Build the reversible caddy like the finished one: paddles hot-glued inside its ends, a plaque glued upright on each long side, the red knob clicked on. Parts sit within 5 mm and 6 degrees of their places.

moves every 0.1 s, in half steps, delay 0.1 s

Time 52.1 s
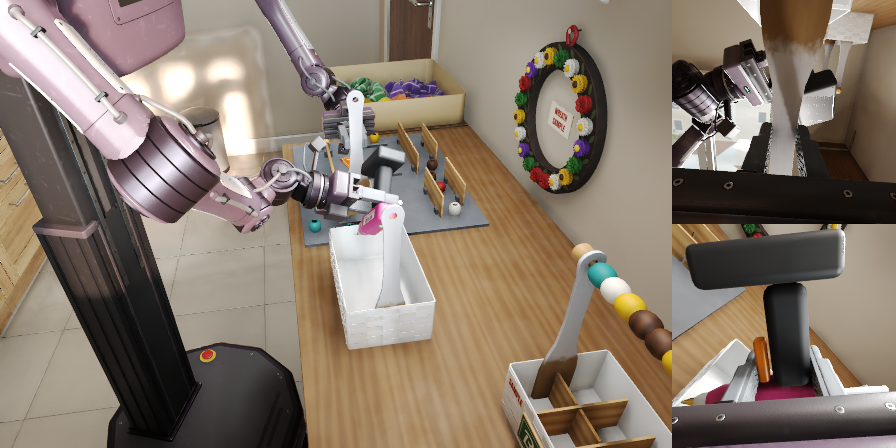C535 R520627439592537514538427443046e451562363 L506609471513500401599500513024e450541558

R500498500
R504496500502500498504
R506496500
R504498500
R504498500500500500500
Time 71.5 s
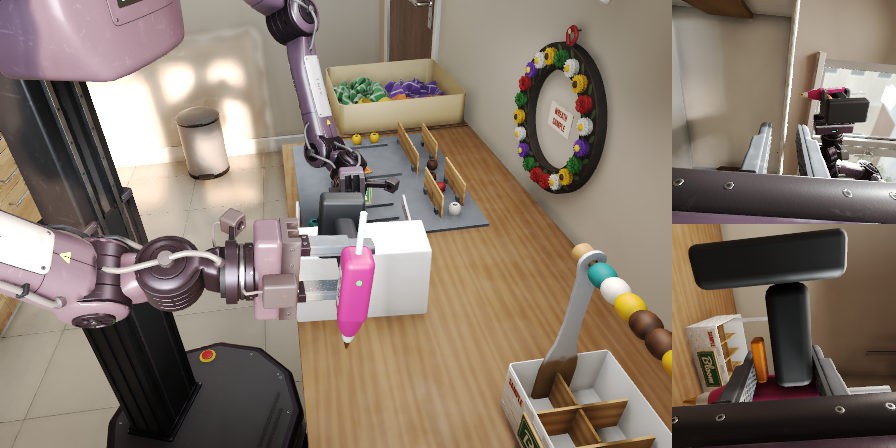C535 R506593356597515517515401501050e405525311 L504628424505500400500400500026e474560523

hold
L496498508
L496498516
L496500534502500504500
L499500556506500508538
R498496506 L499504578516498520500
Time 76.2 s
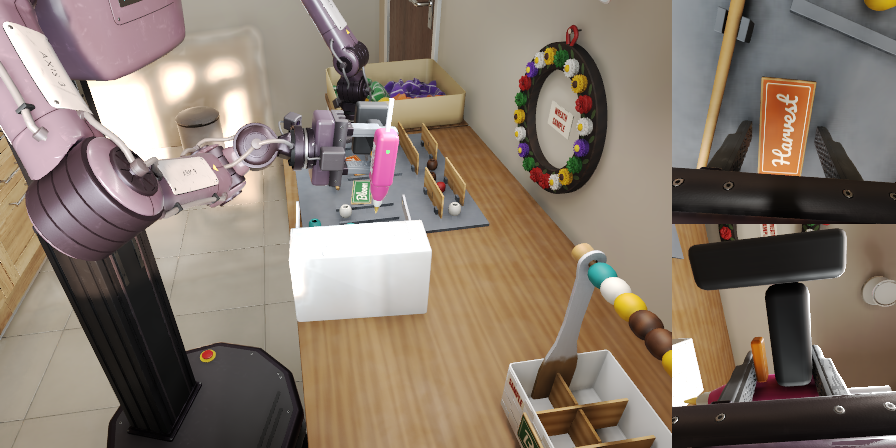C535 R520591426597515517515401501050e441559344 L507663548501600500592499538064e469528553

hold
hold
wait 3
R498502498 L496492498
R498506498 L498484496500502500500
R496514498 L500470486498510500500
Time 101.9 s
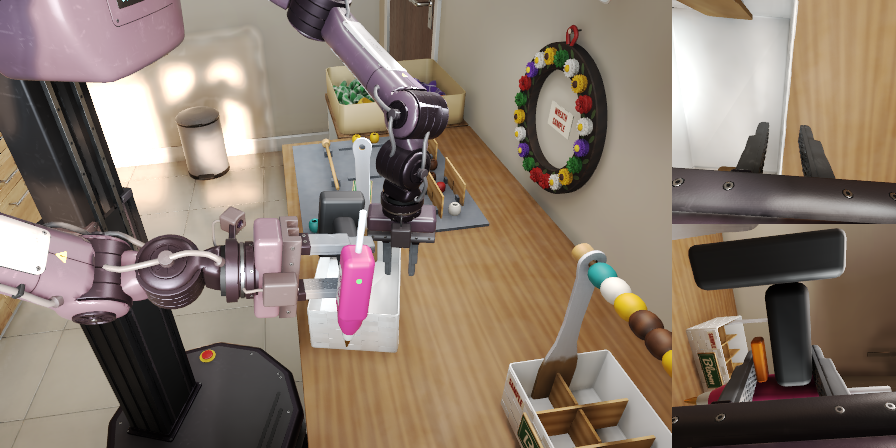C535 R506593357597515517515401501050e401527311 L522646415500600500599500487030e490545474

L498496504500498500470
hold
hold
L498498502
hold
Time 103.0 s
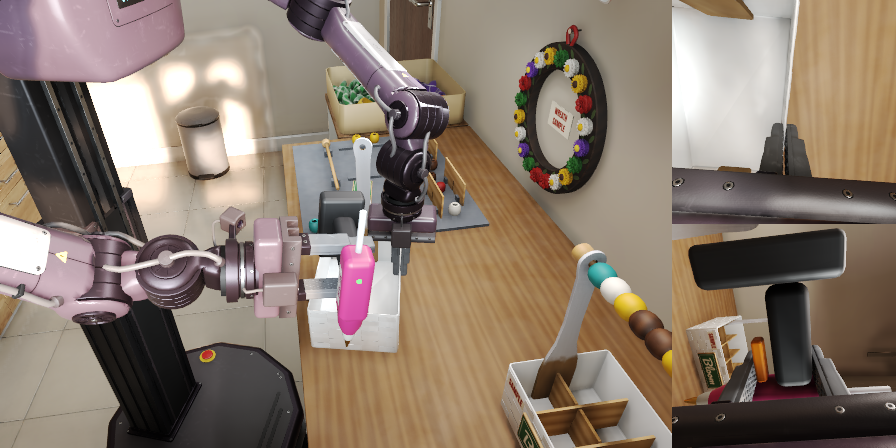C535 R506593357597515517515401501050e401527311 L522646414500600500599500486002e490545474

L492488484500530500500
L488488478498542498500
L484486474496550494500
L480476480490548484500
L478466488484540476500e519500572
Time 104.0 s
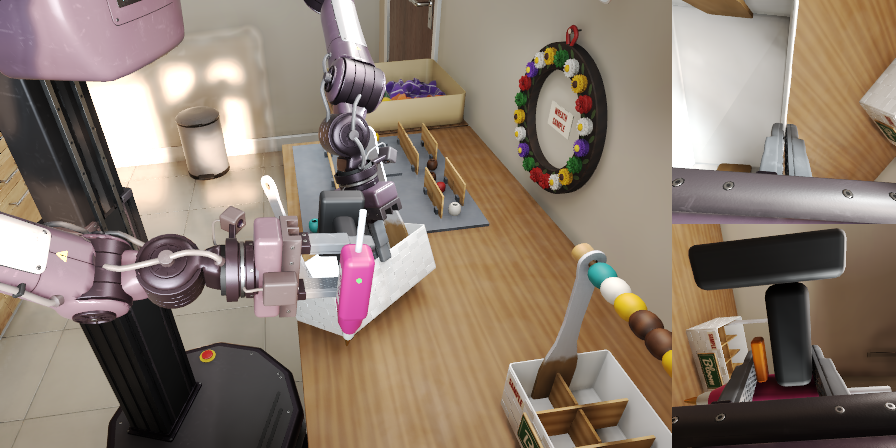C535 R506593357597515517515401501050e402527311 L513630408530588465559453434002e495539504

L468464516458532469500
L470470522456532473500
L474478526454532475500
L478484528452532477500
L482490532450532479500
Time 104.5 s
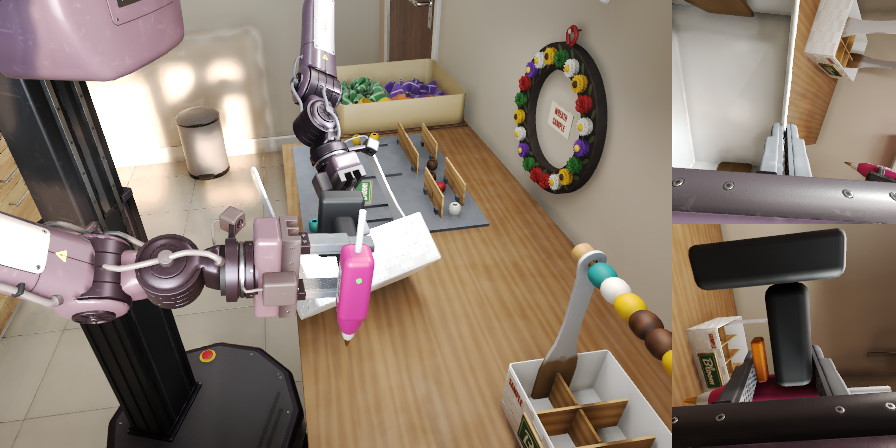C535 R506593357597515517515401501050e402527311 L506623414532555423523417450002e488538528

L488498534448532483500
L492504536448532485500e466550506
L494508534452530489500
L494510530458526491500
L494510522468520494500
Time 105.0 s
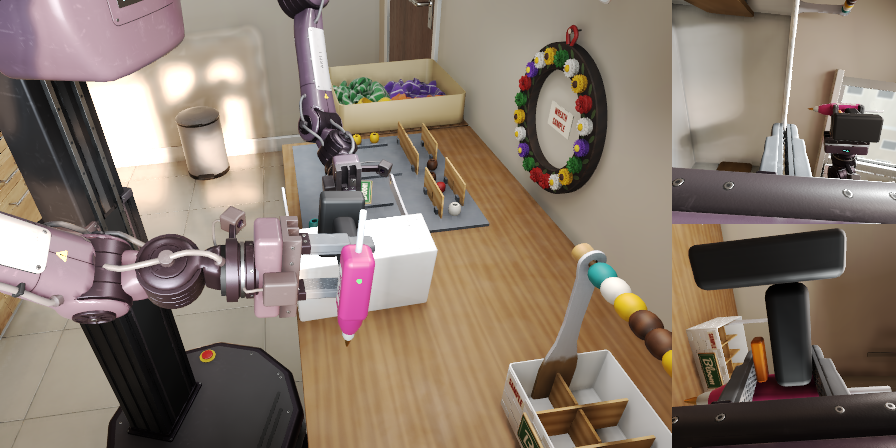C535 R506593357597515517515401501050e401527311 L504625424508507401501400493002e479552528

L494510514480512498500
L498508508490504498500
L498504504
L498500500
hold
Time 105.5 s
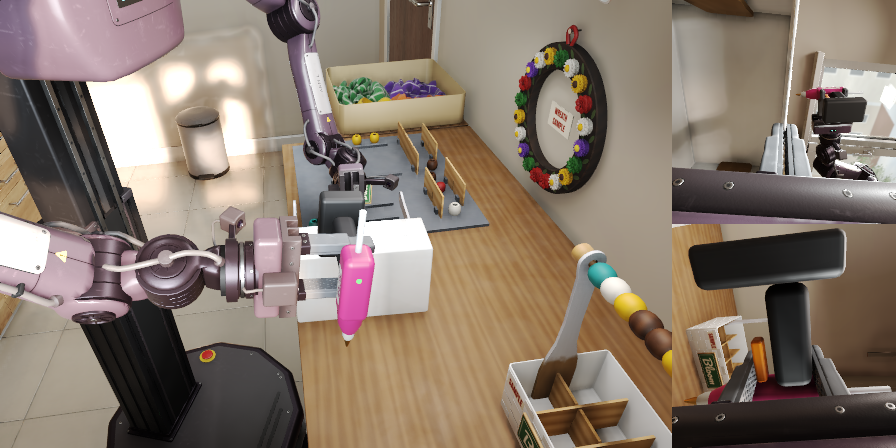C535 R506593357597515517515401501050e402527311 L504627425505500400500400500002e475558524

hold
hold
hold
L498500502500502500524
hold
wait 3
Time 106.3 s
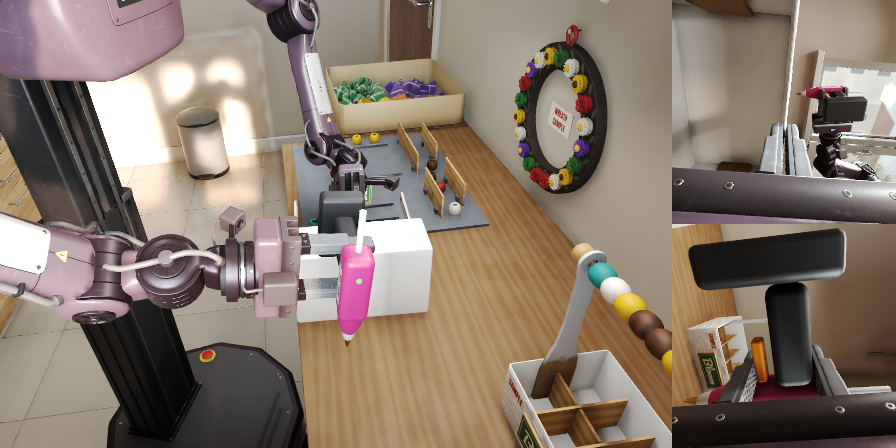C535 R506593357597515517515401501050e402527311 L504627425504500400500400500018e475559524

hold
L498498506
L498498514
L498500528502500502500
L499502546506498508500
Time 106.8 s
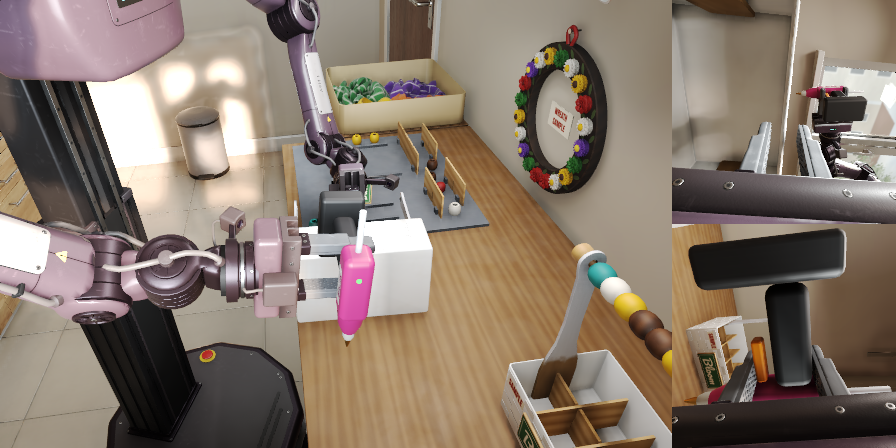C535 R506593357597515517515401501050e402527311 L504627427504500400500400500026e474558526

R498498504 L503508568516496516538
R498496506 L509516590530492528500
R502496518 L513522608543486539500
R506494536 L516526618551480545500
R509492556 L516526620555474549500
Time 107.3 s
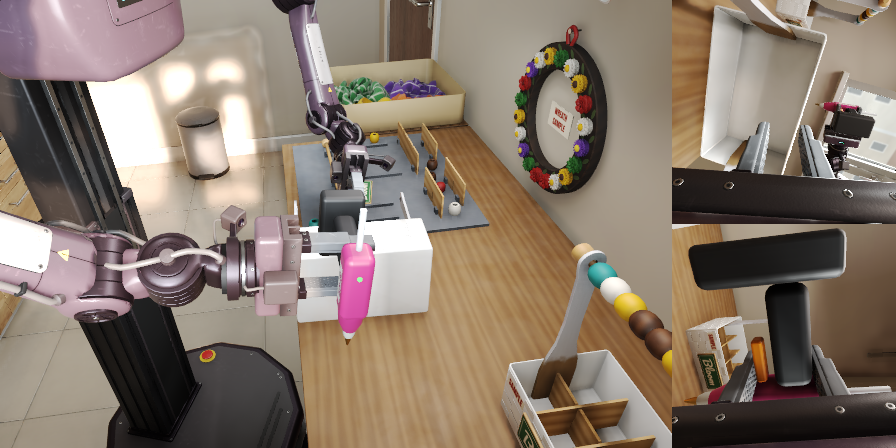C535 R507593359597515517515401501050e403529312 L506632450509529405527407474044e475538544

R513488576 L514524618555468549500e467426562
R517488588 L510526616555464547500
R517486592e548544521 L506528614555460545500
R515486592e552546527 L506528610555458543500
R515486590 L503532608555456541500
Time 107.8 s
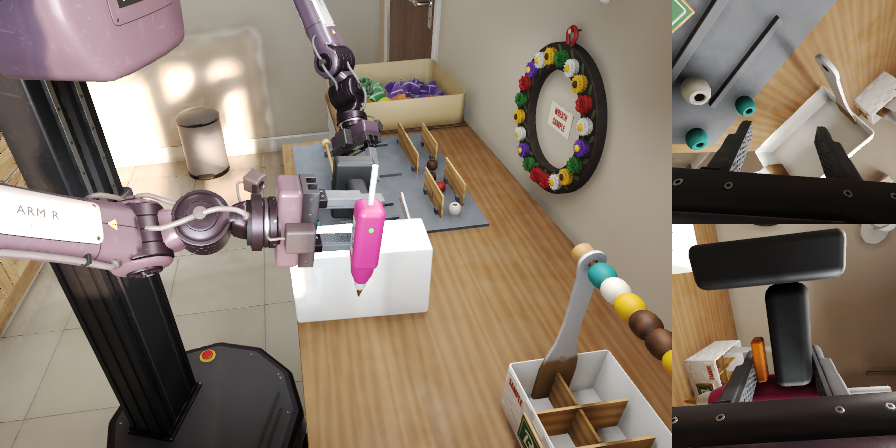C535 R511591382597515517515401501050e414541317 L510639482512577438575451454064e468522556

R515488590 L501536602556452535500
R515486590 L497542596556450529500
R513486590 L497542580552454523500
R513488590e551548557 L497538560544462515500e547518459
R511494588e549544563 L501528538532472510500
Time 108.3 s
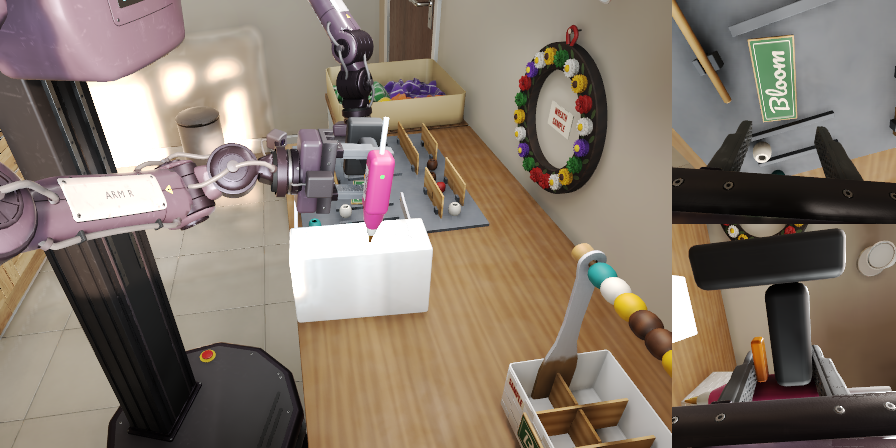C535 R516588407597515517515401501050e427555330 L510650508503599487598495481064e474523551

R509502582e541542565 L500516518518486504500
R507510568 L498506506508494500500
R503510548
R498506526 L498498496500500500500
R496502508
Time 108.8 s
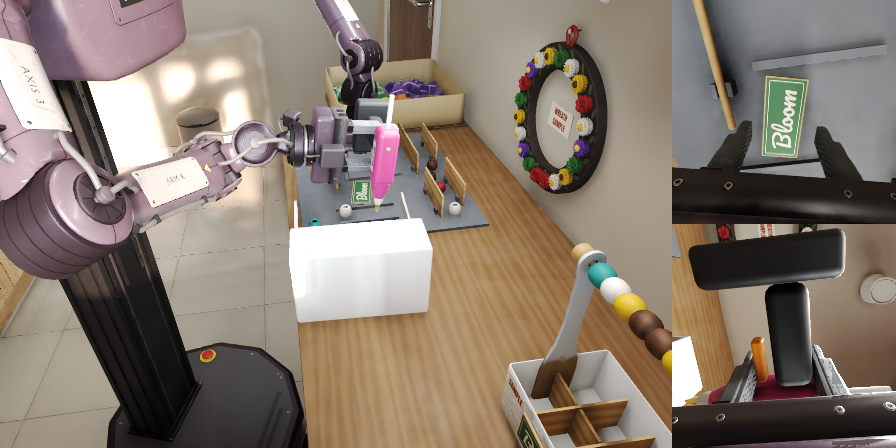C535 R520590426597515517515401501050e434564344 L510653513501600499600499492064e477525548

hold
hold
hold
hold
hold
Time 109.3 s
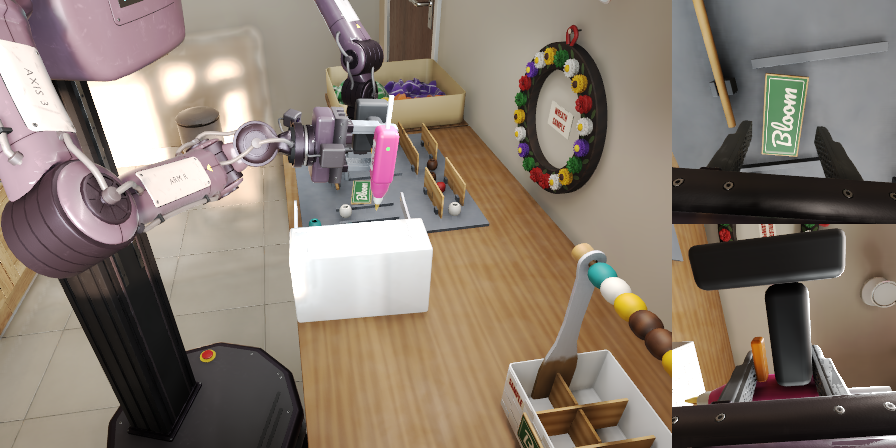C535 R520590426597515517515401501050e434564344 L510653512501600499600499491064e477525548

R496498496 L496498498
R496498494 L496498496
hold
hold
hold
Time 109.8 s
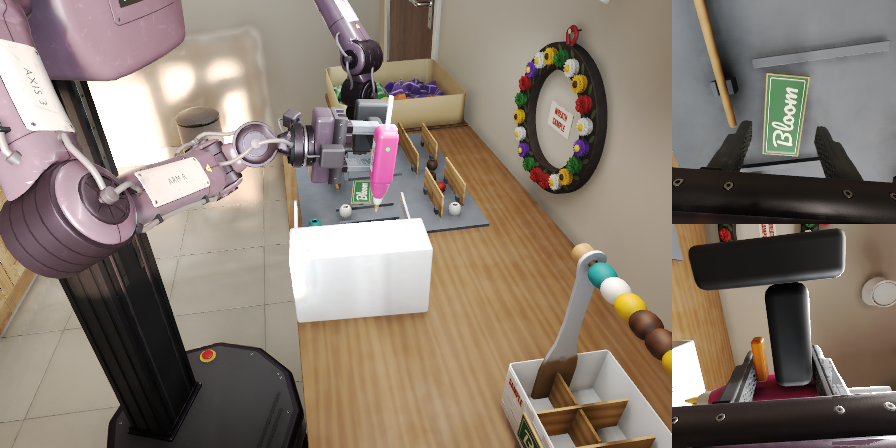C535 R519590426597515517515401501050e434564343 L510653512501600499600499491064e477525548

L498506500
L498514498
L498522498498502500500
L498528498
L498528498
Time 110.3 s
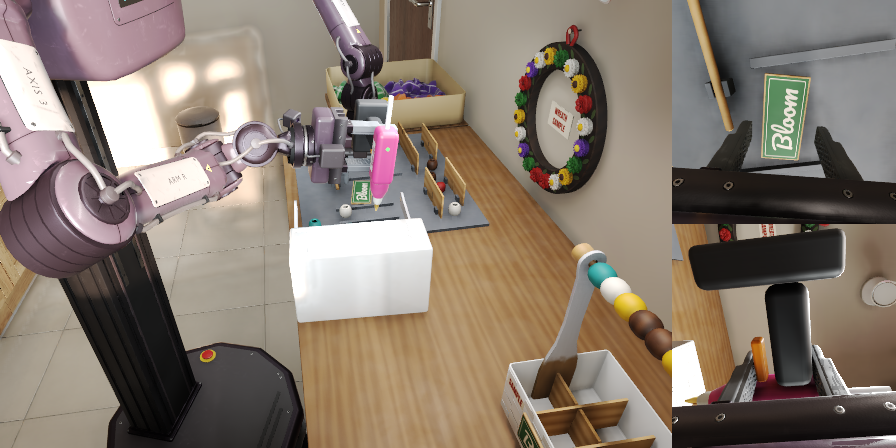C535 R519590426597515517515401501050e434564343 L510658512500600498600499491064e479528545

L498524498
L498516498
L496510498
hold
hold
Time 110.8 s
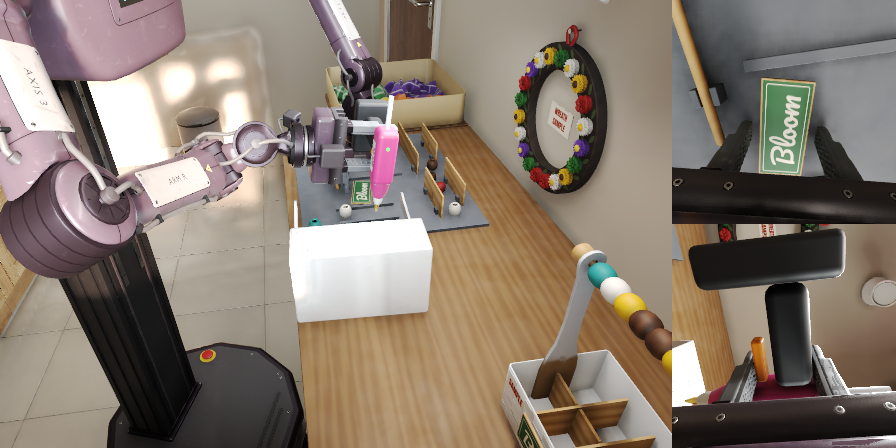C535 R519590426597515517515401501050e434564343 L510663512501600498600499490064e479531543

L498498500500500500476
hold
hold
hold
hold
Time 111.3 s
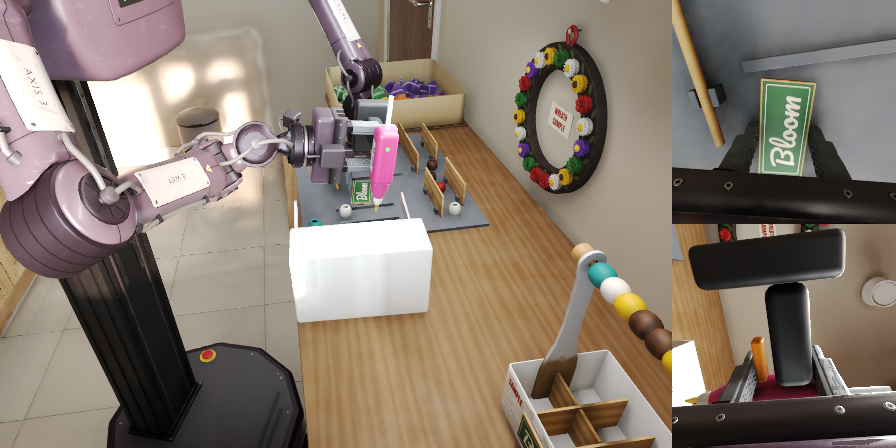C535 R519590426597515517515401501050e434564343 L510663512500600498600499491049e479531543

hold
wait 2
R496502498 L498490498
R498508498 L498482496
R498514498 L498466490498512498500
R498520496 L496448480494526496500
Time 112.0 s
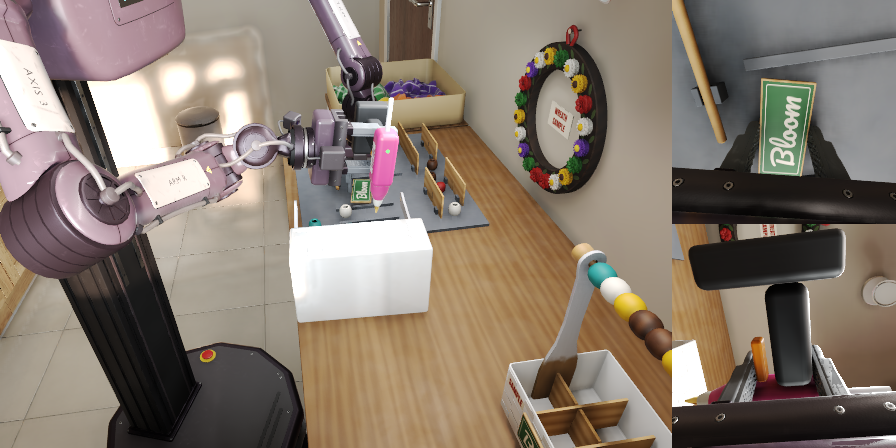C535 R520592426597515517515401501050e433564344 L510661511501600498599499489049e479528545

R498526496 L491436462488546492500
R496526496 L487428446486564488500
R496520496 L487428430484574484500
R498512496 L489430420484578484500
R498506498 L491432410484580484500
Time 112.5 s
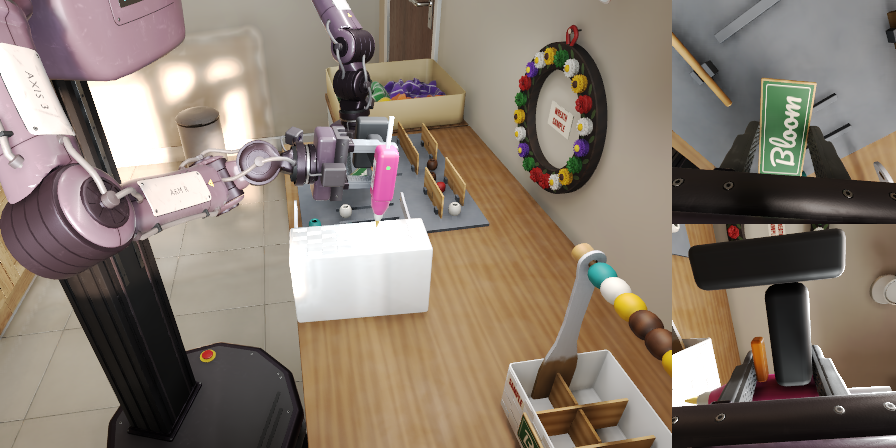C535 R520599425597515517515401501050e432566345 L507642497506598484578485439050e473519552

L495434404486580486500
R498498498 L497440402486578488500
L499446408488572490500
L499460430490554492500
L499476456492534494500
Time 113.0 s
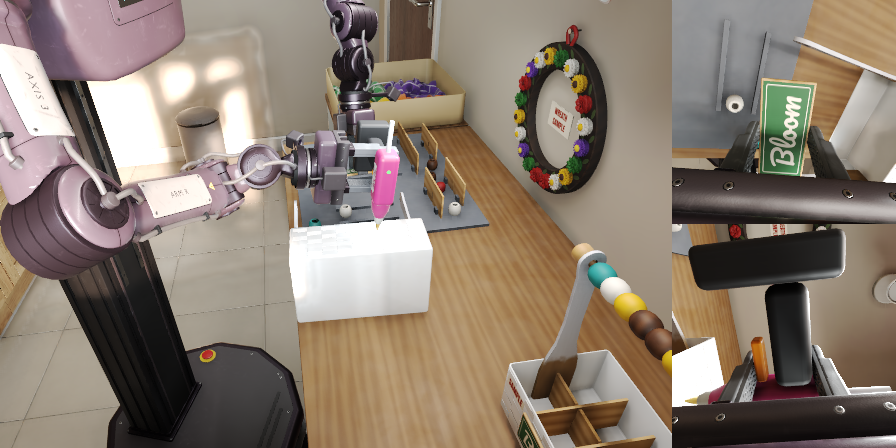C535 R520599425597515517515401501050e432566345 L507625471499595467513468406049e479516548

L498490480496516496500
L496496494
hold
hold
R498502498502500500504
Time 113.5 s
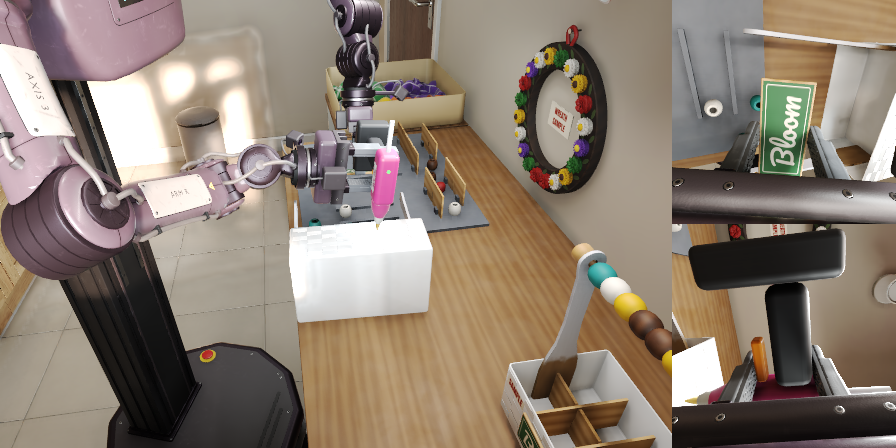C535 R520599425597515517515401501050e432566345 L507624468498594466506466406049e480515547

R498506498
R498506498502500502500
R498504498500500502504
R496502498
R494500498500500500504
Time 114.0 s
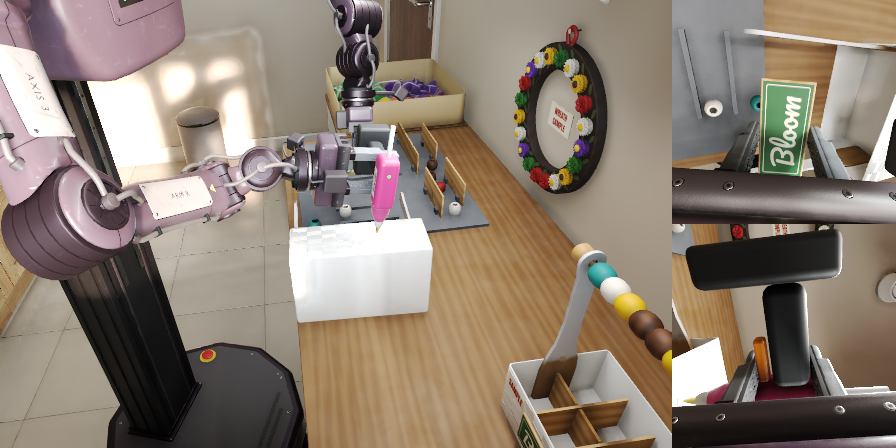C535 R520601425597516517516401501046e432566345 L507624468498594466506466406049e480515547

R490498498
R486496498502500500504
R484498498e502498498
R484498498
R486496498
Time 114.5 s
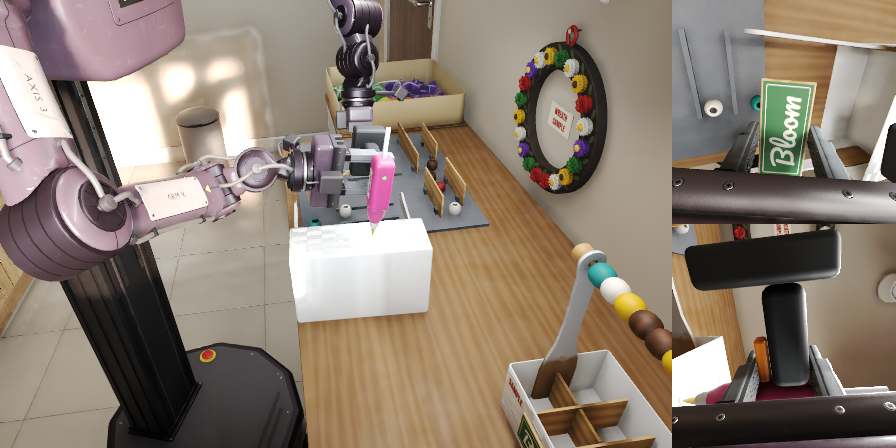C535 R517601425597516517516401500045e431566345 L507624468498594466506466406049e480516547

R484498498
R484498498
R486498498
R486496496
R484496496
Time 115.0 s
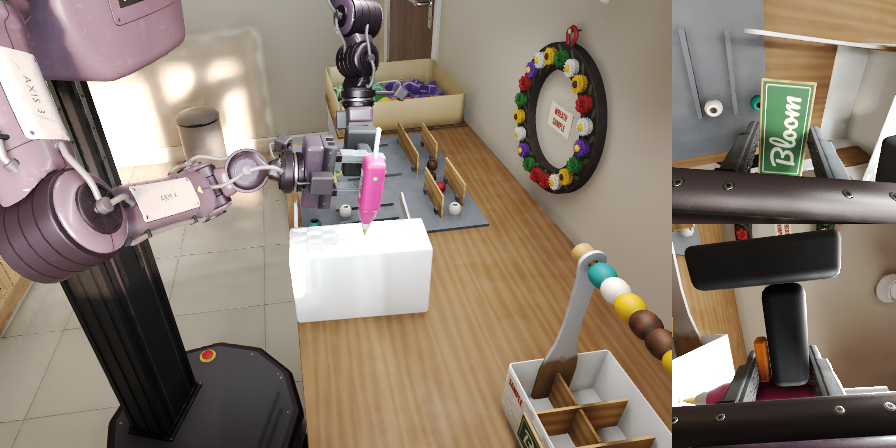C535 R514601425597516517517401500045e430567344 L507624468498594466506466406049e480516547

R484498498
R486498498
R486496498
R488496498
R492498498
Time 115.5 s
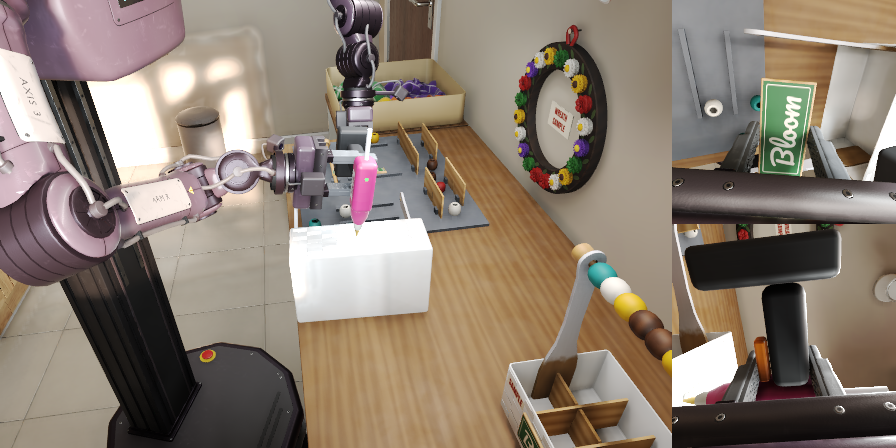C535 R511601425597516517517401500045e428567344 L507624468498594466506466406049e480516547

hold
hold
R492498498500500498509
R488498498
R486498498
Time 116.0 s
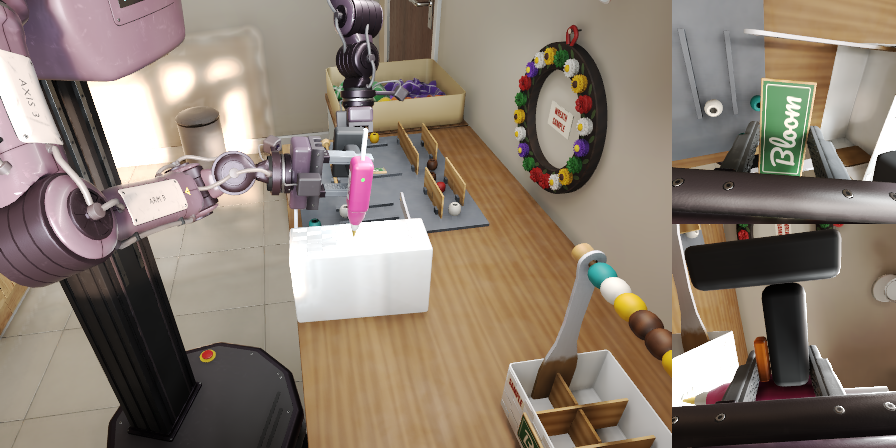C535 R509601424597516517516401501045e427567344 L507624468498594466506466406049e480516547

R484496498
R484496498502500500509
R484498498502500500509
R486498498500500500509
R488498498500500500509
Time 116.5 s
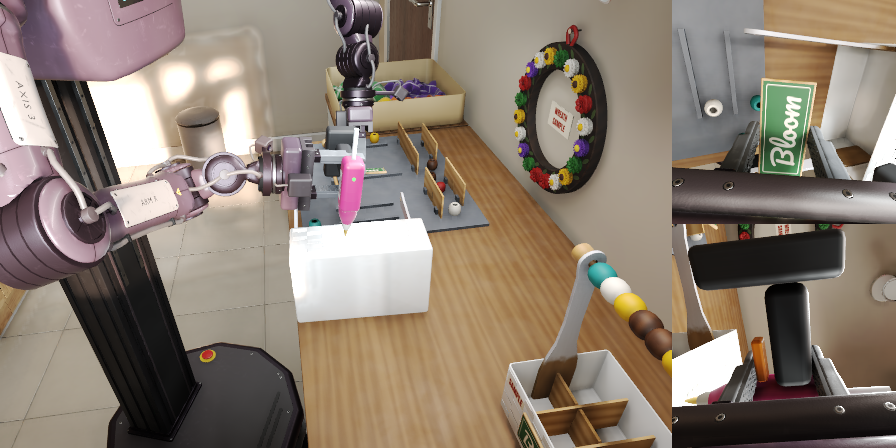C535 R506601424597516518516401500050e426568343 L507624468498594466506466406049e480516547

R492498498500500500509
R496498498500500500509
R498498498500500500509
hold
R498496498502500498509
hold
R496498498500500500509
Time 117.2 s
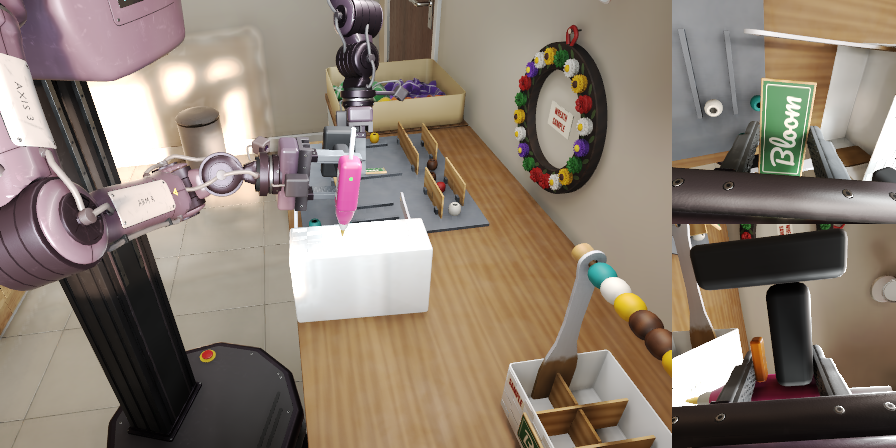C535 R505601424597516518516401500052e425568343 L507624468498594466506466406049e480516547

R496494498500500500506
R498484498
R506474492500500500500e512488490
R516468478496500498500e516478480 L498498498
R529470460490500496500 L498496488
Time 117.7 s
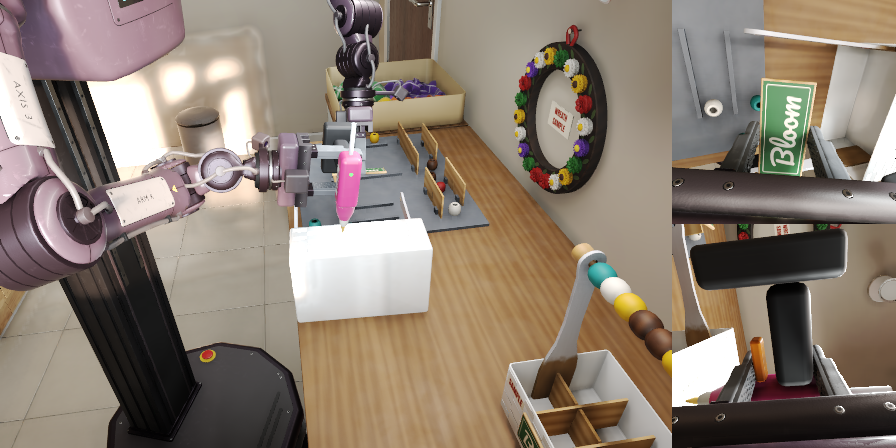C535 R506597423597516517516401502051e427565340 L507624468498594466506466406049e480516547

R547478437484500494500 L498494474504500500500
R555484421478500492500 L497490452506500500500
R553494411470502492500 L497486430508500500500
R547502405460504491500e506460468 L493484418510500500500
R537510403450506489500e506468476 L493484414512498500500
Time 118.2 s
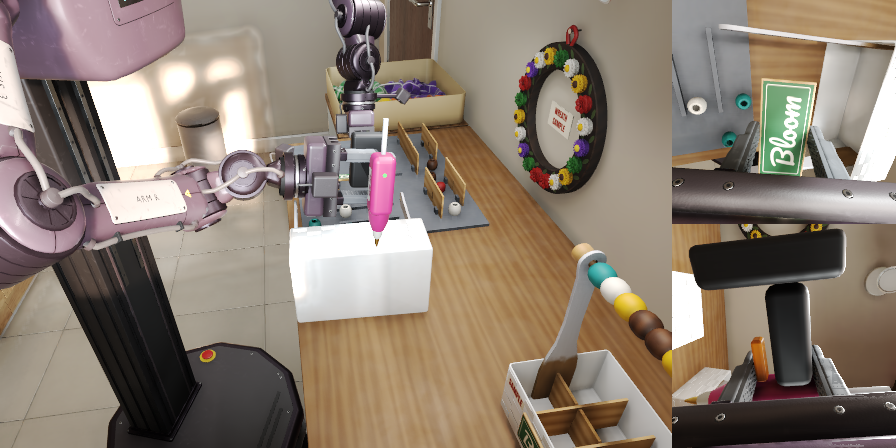C535 R521594400598513512509405529050e428554329 L507622454498596471506472404049e490516535

R525520404440504487500 L493488412514498498500e555500399
R513534408432502489500 L493492414518500498500e550502381
R503546412428498489500 L495496414522500500500e542502367
R495556418428494489500 L495502416524500500500
R489564424434492491500 L493506422522500498500
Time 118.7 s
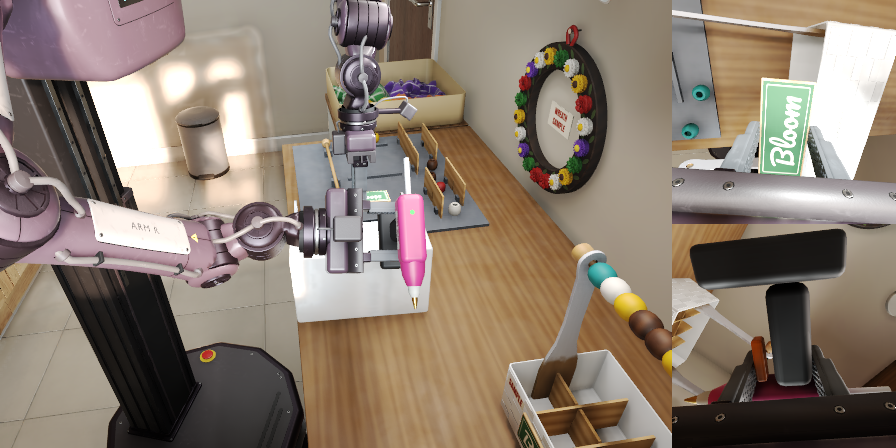C535 R525604377600508506501436577050e427550326 L506620432499599487507487401049e502517502

R485570430440492493500 L493508432518500498500
R483570434448492493500 L495510448512500498500
R479574438456494495500 L496510466
R475572440464496496500 L496508484
R471568446472498496500 L498504494
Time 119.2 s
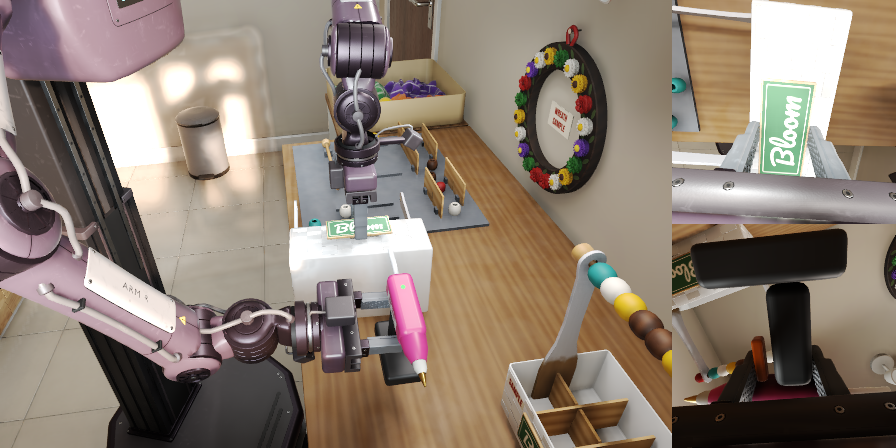C535 R521624357599505510491483598050e425556331 L505623416500600500507500400049e501520482

R475554456480500496500
R482538470486500498500
R490520482
R496506494498500500500
R498498500
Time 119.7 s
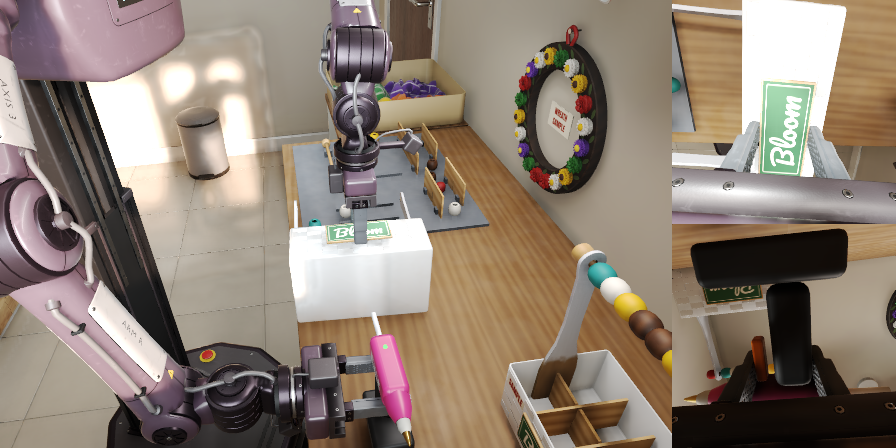C535 R516636348599505511490497599050e423564337 L505624415500600499507499400049e501520482

hold
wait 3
R500496504 L500498504
L500500506
R500494504
hold
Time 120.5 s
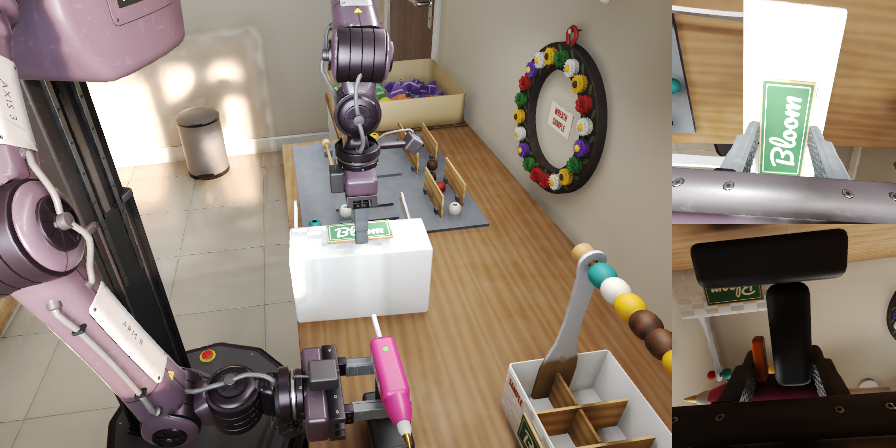C535 R517636348599505511490498599050e423564337 L505624416500600499507499400049e501520482

hold
R498500502
R498504502
R498510504498500498500 L498502502
R498514504 L496504502
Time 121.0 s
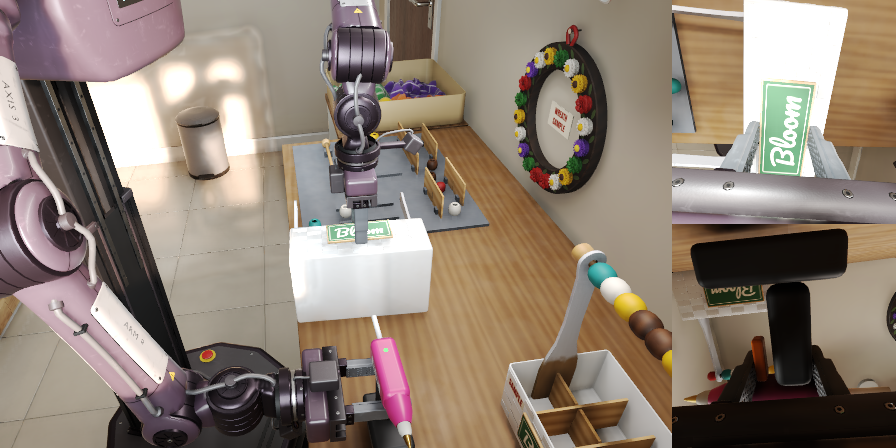C535 R517638348599504511489498599050e423566340 L505624416500600499507499400049e501521482

R496512504 L496504502
R498508502 L498506502
R498506502 L498506504
R498504502 L496506504
R498502502 L498504502498500502500
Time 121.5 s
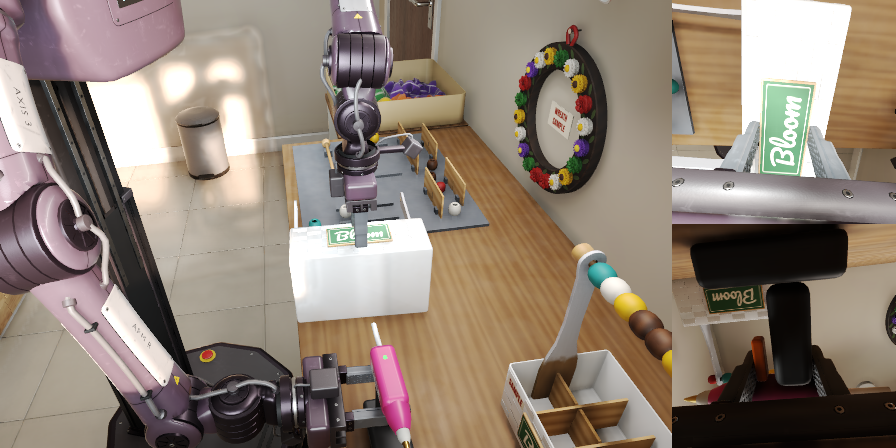C535 R517641348599504511489499599050e423569344 L505626416500600499507499400049e501522482

L498502502
L498502502500500500500
hold
hold
hold
hold
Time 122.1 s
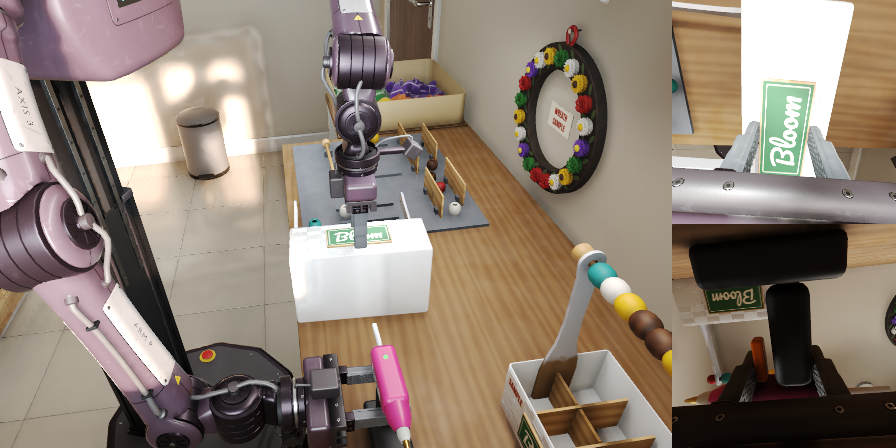C535 R517641348599504511489499599050e423569345 L505626416499600499507499400049e500522482

hold
hold
hold
hold
R498502500500502502524 L500502502500500500513
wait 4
R498496504
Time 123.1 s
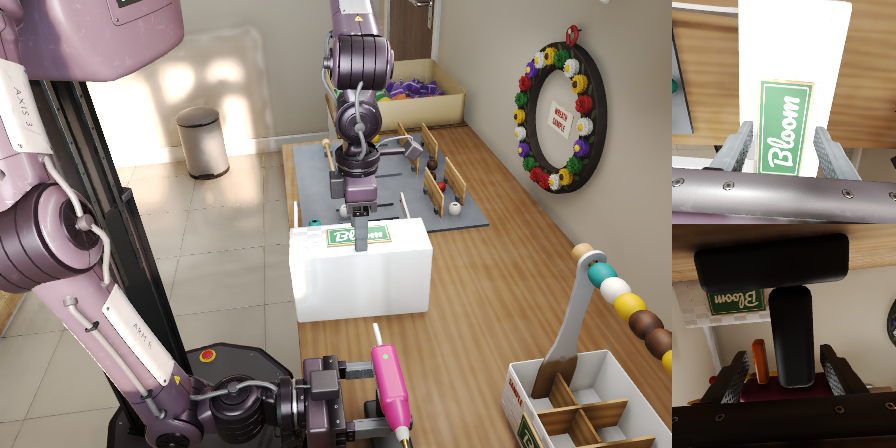C535 R517642348599505510490499600074e423569345 L505627416499600499507499400062e500522481

R492496504 L498496504
R484496500 L498488504
R468498498 L500474506494502500500
R450498497e488496486 L498460514488502502500
R440498497506498502500e482488476 L498460528476504506468
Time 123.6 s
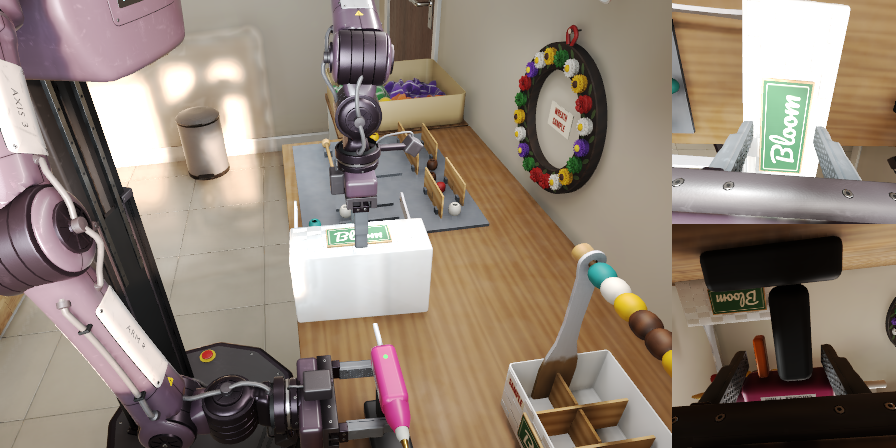C535 R510642347599505510490499600074e421568342 L505621417499600495506495400062e502519487

R442494499518494508500e471478462 L501470540462506511500
R450492501532492518500e465462444 L501488544450506513500
R464488500548488525500e469446434 L497510540440504515500
R476484502560486533500e481436434 L494524532430500509500e440546639
R484482502567488541500 L494530528424494501500e426554621
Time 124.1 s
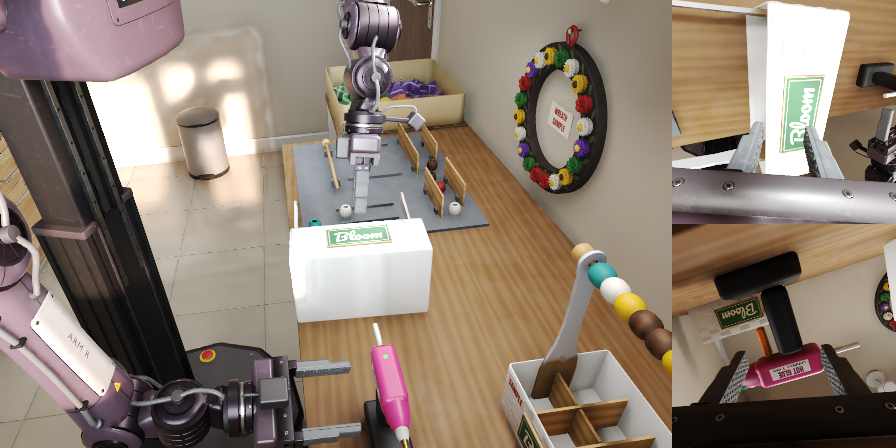C535 R499640347597516520486467593074e413556326 L505620426488588454505454411030e494524526

R484478504567490545500 L496530526420488495500e421564593
R486476506565492547500 L498526524418486491500
R488472504563496551500 L496520520420486487500
R490464504561500555500 L496514514422486485500
R488460504557502559500 L492508508434488487500
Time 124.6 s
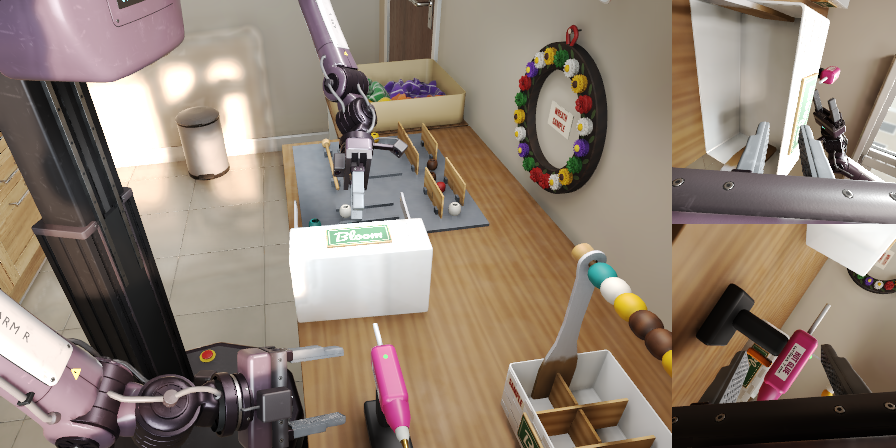C535 R495633348582537543510416554074e408535314 L505626432500533406506406467030e475546539

R488456504553504561500 L490504504450492491500
R488448502549508565500 L492502500468496494500
R488440502545510567500 L494502500486498496500
R486436502539512567500 L498498500496498498500
R486434500533514566500
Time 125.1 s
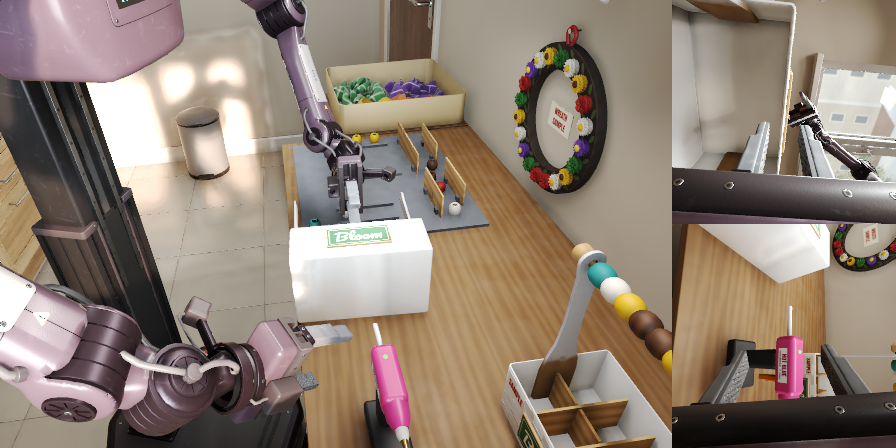C535 R492617349555557561569428505074e400519309 L503627432506500400500400500030e467559534

R490440500525512556500
R492456500517508540500
R496474500508506524500
hold
hold
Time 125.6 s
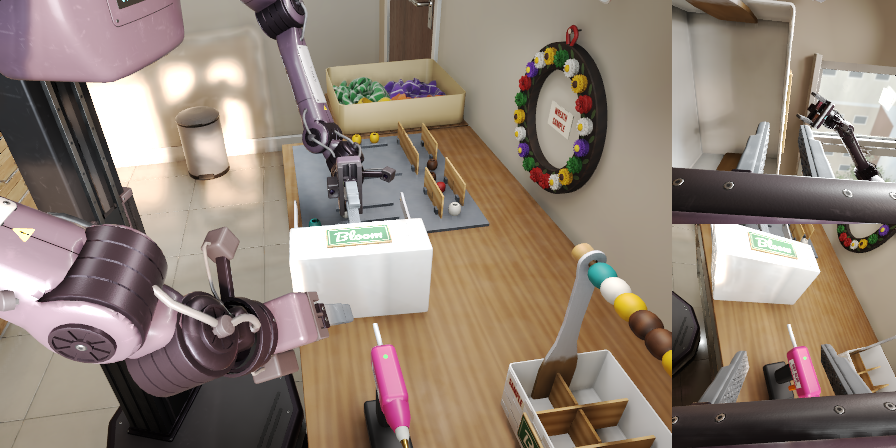C535 R490607348540563566589455490074e399515309 L503627432506500400500400500030e467559534

R498500502
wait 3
R500500502
hold
R498500502
hold
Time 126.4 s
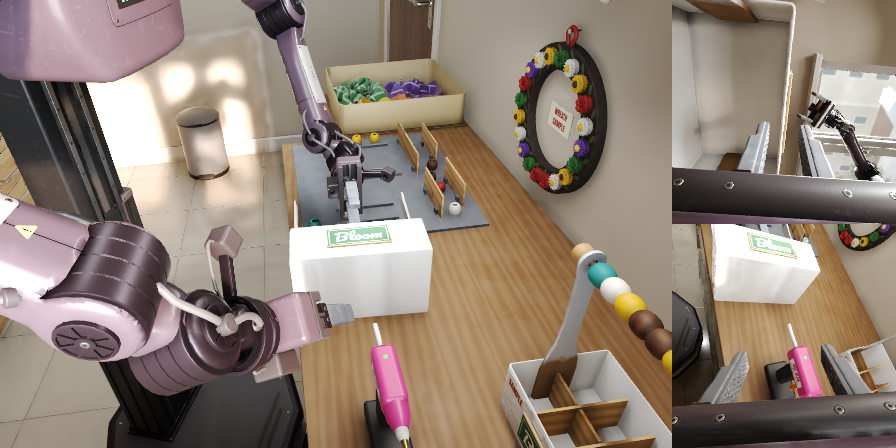C535 R490608348540563566588454490074e399516309 L503627432506500400500400500030e467558534

hold
L500500496
L500500488
L500498480
L500498476
L500498476
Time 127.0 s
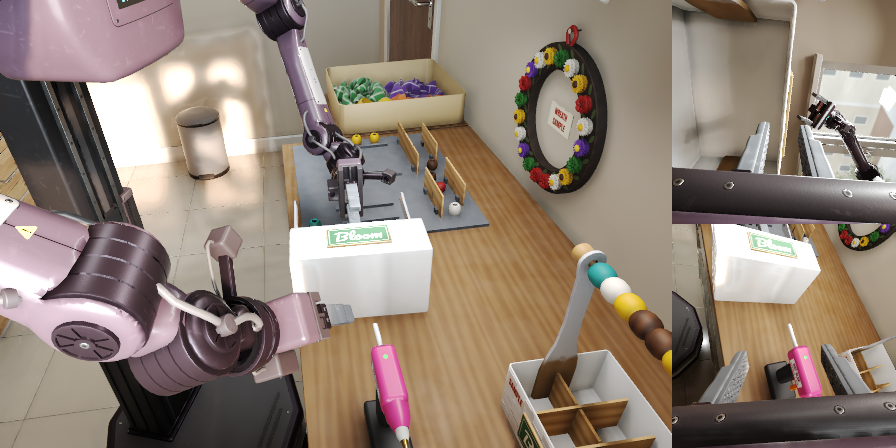C535 R490608348540563566588454490074e399516309 L504627429506500400500400500030e468560531

L500500478
L500500486
L500498492
L500498496
hold
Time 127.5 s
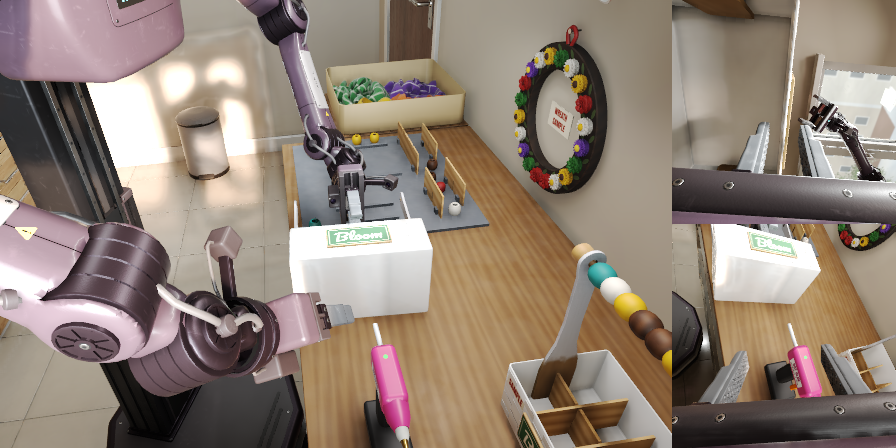C535 R490608348540563566588454490074e399516309 L504627424506500400500400500030e469561529

hold
L498498504498500500470
hold
L498498502500500500500
hold
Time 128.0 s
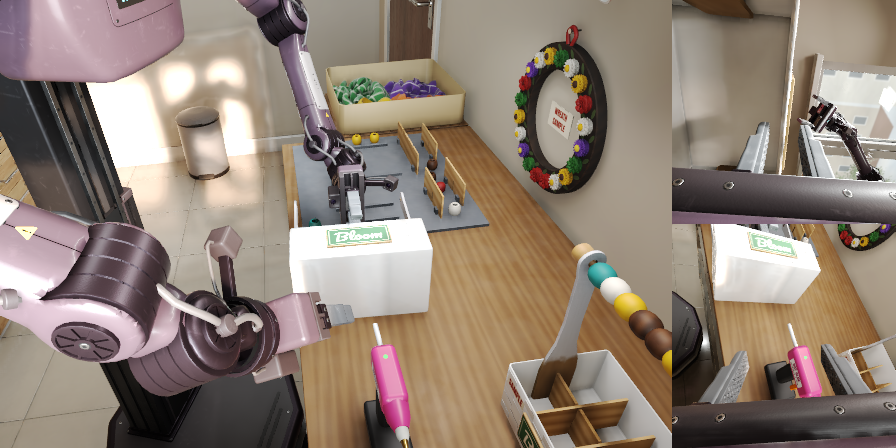C535 R490608348540563566588454490074e399516309 L504627424506500400500400500028e469561529

hold
hold
L498498502
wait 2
L498496502
L500492500504498502500
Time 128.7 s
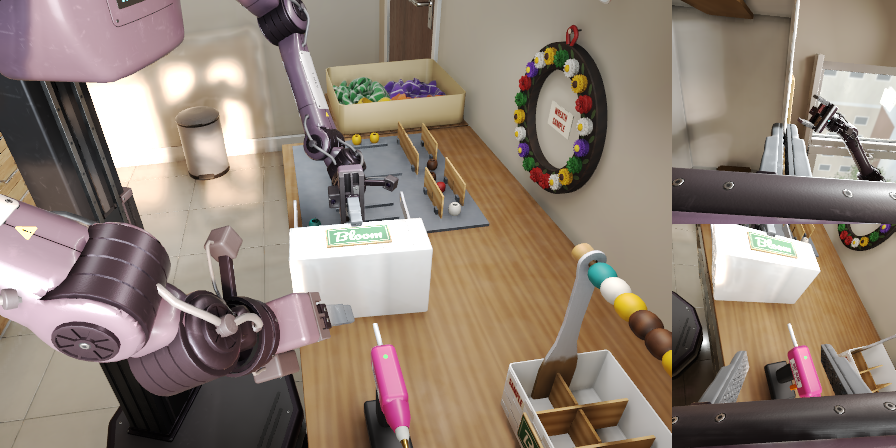C535 R490608348540563566588454490074e399516309 L504627424506500400500400500002e469561529

L502486496516492502500
L502482492528486504500
L504482490538482507500
L506484488548478509500
L512488486552476511500e528452512
